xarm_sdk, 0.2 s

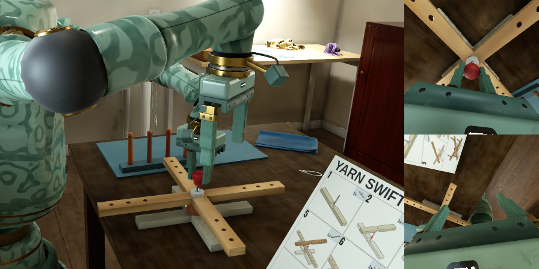R 419 -380 317, 0 0 -100, -66 -75 1, 110. L 467 -71 115, 1 1 -100, -66 75 0, 32. Base. Camera 194 -1036 585, 26 90 -34, 97 -25 5
right.set_servo_cartesian([419.0, -379.5, 317.5, 179.6, 0.0, -41.6])
right.set_gripper_position(850)
left.set_servo_cartesian([466.8, -70.7, 115.2, -179.8, 0.7, -138.7])
left.set_gripper_position(249)
base.move(0.0, 0.0, 0.0)

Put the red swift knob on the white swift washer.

right.set_servo_cartesian([418.9, -379.5, 317.4, 179.6, 0.0, -41.6])
left.set_servo_cartesian([465.3, -70.9, 110.6, -179.8, 0.6, -138.7])
left.set_gripper_position(176)
